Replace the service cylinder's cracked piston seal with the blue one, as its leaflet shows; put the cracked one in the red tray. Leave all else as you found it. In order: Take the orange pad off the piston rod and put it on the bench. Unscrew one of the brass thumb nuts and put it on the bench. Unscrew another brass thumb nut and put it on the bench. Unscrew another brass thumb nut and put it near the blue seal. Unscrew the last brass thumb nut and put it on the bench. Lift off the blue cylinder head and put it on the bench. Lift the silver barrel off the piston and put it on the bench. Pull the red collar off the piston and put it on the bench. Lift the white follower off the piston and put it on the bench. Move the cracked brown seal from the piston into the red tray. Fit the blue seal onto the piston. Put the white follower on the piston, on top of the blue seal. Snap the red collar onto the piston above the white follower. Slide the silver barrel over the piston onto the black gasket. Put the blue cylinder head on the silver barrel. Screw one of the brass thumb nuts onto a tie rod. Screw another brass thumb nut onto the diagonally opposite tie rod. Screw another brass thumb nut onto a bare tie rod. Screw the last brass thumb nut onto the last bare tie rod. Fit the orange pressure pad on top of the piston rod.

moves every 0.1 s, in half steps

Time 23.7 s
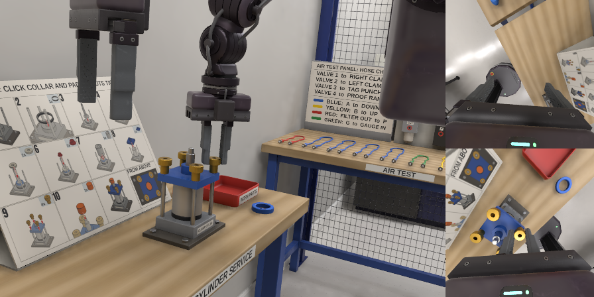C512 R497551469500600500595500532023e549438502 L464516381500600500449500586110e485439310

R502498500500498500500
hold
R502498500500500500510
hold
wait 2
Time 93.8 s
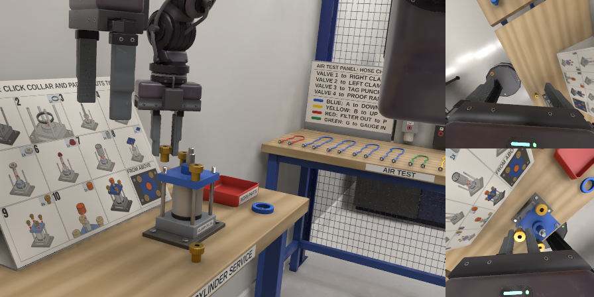C512 R475547462500600500595500532023e536439487 L464516381500600500449500586110e486438310

R467494485500570500500
R458518480500582500500
R455532482500586502500
R463542485500586502500
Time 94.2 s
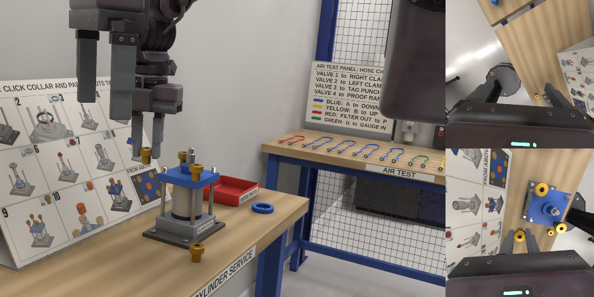C512 R465549458501600500596499473023e530448482 L464516380500600500449500586110e486438311

R473548488500586502500
R481552490500586502500
R486554495500584502500
R490556495500584502500
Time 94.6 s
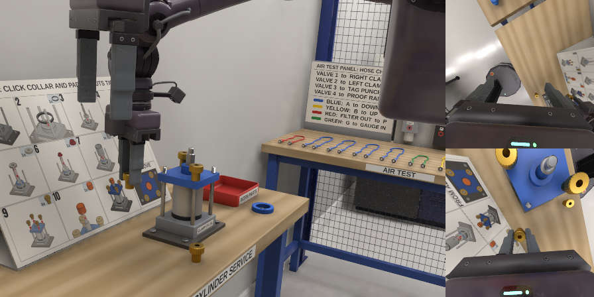C512 R460561456500600500559500419023e526462478 L464516381500600500449500586110e486438311

R492558495500586500500
R496556498500582500500
R500552498500576500500
R502542502502564500500
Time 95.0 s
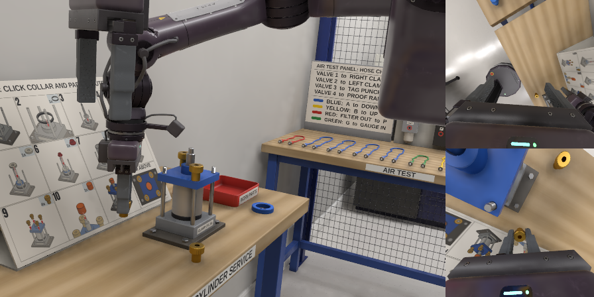C512 R458574455501600500500500400023e524475474 L464516381500600500449500586110e486438311

R504534500502548502500
R504530500500526502500
R504526502
R504514500
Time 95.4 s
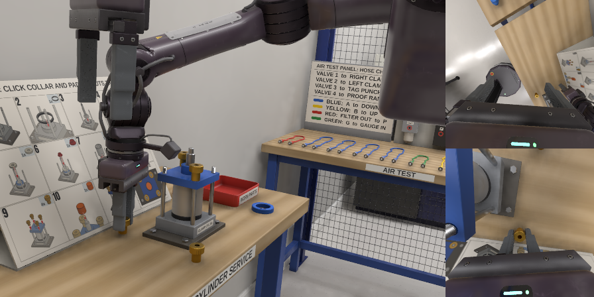C512 R458581455500600500477500403023e524481471 L464516381500600500449500586110e486438311

hold
hold
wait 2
R504498500500500500515
hold
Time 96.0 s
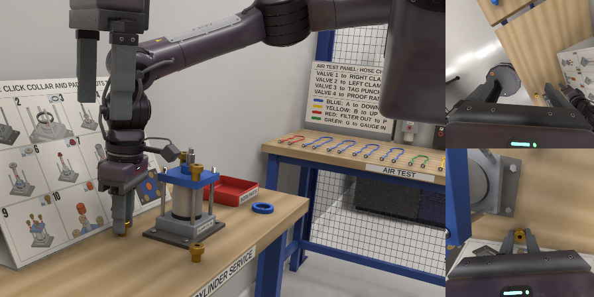C512 R458582455500600500478500403023e524482471 L464516381500600500449500586110e486438311

hold
hold
hold
hold
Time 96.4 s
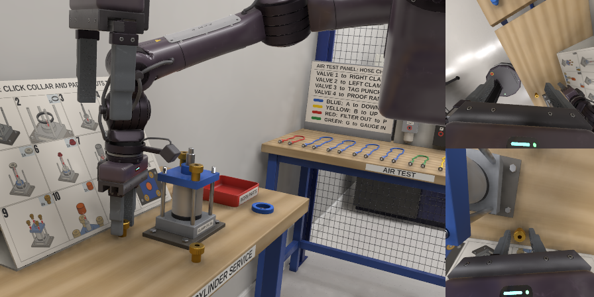C512 R458582455500600500478500403038e524482471 L464516381500600500449500586110e486438311

R506486503
R506464503
R506446501500520500500
R506438501500558500500
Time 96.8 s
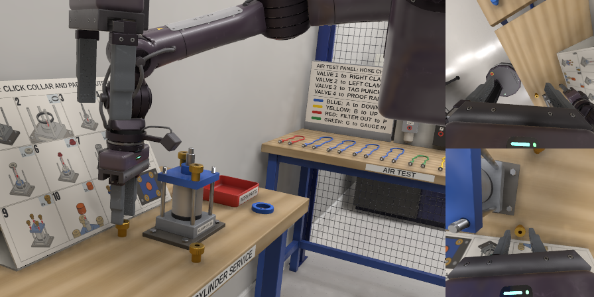C512 R458575455500600500472500404038e525478474 L464516381500600500449500586110e486438311

R510436501500584500500e504468518
R514434501500592500500e502452518
R518436500500594500500e505444516
R522438500500594500500e507442517
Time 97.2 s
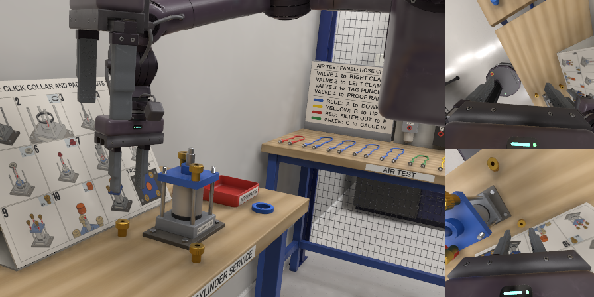C512 R460561455499600500418500443038e526468480 L464516381500600500449500586110e486439310

R528440501498594500500e511448515
R532442501498592500500e514448519
R538448501498592498500e518450520
R544450500500594498500e520454520
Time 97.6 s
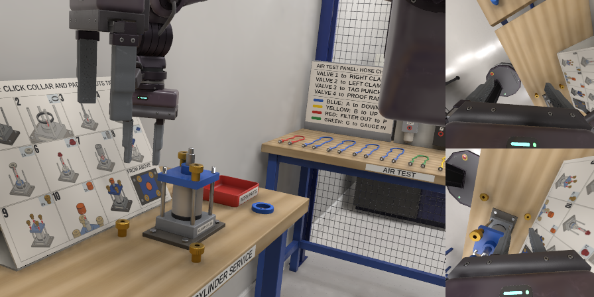C512 R466549455500600500401500511038e530455486 L464516381500600500449500586110e486438310

R548454498500594500500e524458524
R552460499500592500500e528462527
R556466499498592500500e528470527
R560472499498594498500e530472527
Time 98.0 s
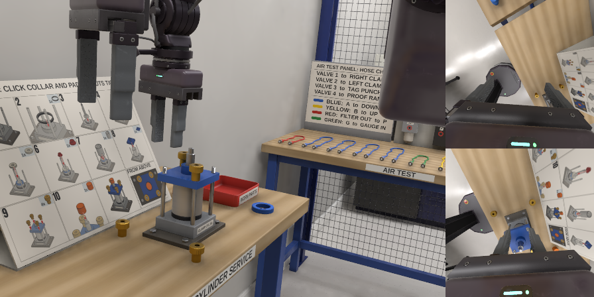C512 R477540454499600500432499573038e537446493 L464516381500600500449500586110e486438310

R560488501498594498500e526490528
R556512501500592500500e520500524
R542532500500588500500e509514517
R524542500500580500500e497532512
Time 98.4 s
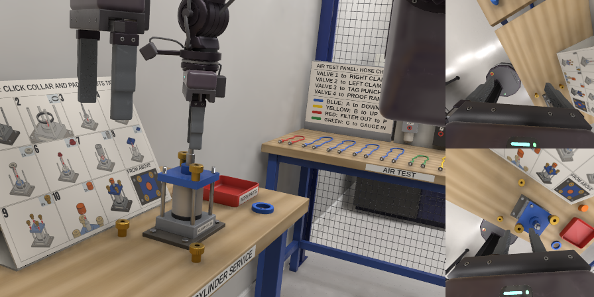C512 R488541454499600500495500600038e542446499 L465516381500600500449500586110e486438310

R510542499498556500500e491536505
R504538500498524500500
R504530500500506500500
R504520500
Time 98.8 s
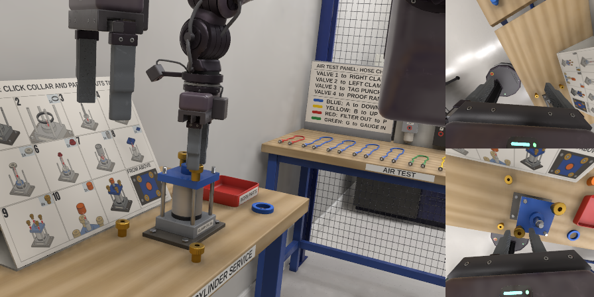C512 R489550454500600500521500598038e541452500 L464516381500600500449500586110e486438310

R504512500
hold
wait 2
R502498500500500500462
hold
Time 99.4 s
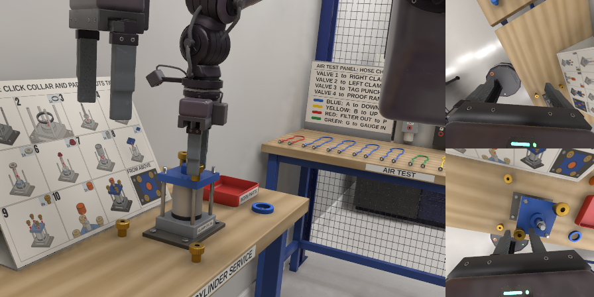C512 R489552454500600500521500598038e540453499 L464516381500600500449500586110e486438310

hold
hold
hold
hold
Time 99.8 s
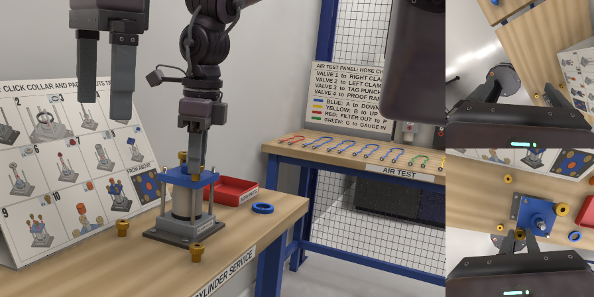C512 R489552454500600500521500598024e540453499 L464516381500600500449500586110e486438310

R502498500500474500500
R502498500500432500500
R502498500500402500500e497474488
R502498500500394500500
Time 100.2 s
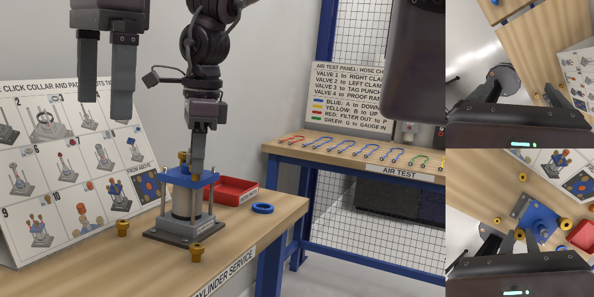C512 R489552454500600500476500597023e540450498 L465516381500600500449500586110e486438310

R502498500500392500500e497474486
R504498500500392500500e498470482
R504498500500392500500
R504498500500392500500e496472480
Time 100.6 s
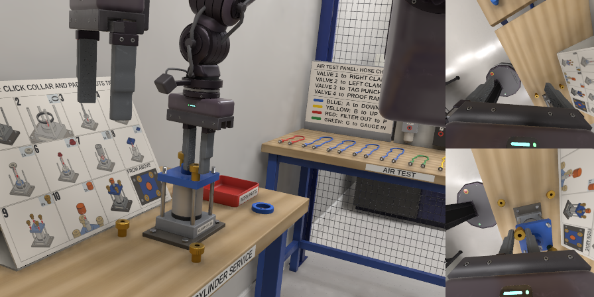C512 R489552454500600500412500548023e540443494 L464516381500600500449500586110e486439311

R502498500500392500500
R502498500500392500500
R504498500500394500500e497488488
R504498500500394500500e499496494
